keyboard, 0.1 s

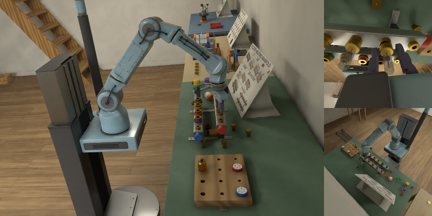R 185 632 1244, -1 100 1, 19 1 -98, 36. Base. Camera 1591, -5 44 90, 99 11 0

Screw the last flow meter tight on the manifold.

> a3 f1 s2 q12
